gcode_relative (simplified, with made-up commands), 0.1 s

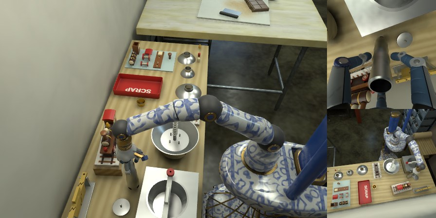R 639 130 201, 0 0 -100, 74 67 0, 51, tips 0 -35 145, 29 16 146, -29 17 145. Base. Camera 391 683 1212, 11 -66 -74, -99 -15 -1

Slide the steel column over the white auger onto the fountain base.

G91 G1 X0.5 Y0.2 Z-5.5 A0.0 B0.0 C0.0 S52.2
M100 (thumb) 0.0 -7.1 1.4
M100 (index) 10.4 6.3 2.2
M100 (middle) -9.4 5.3 2.2
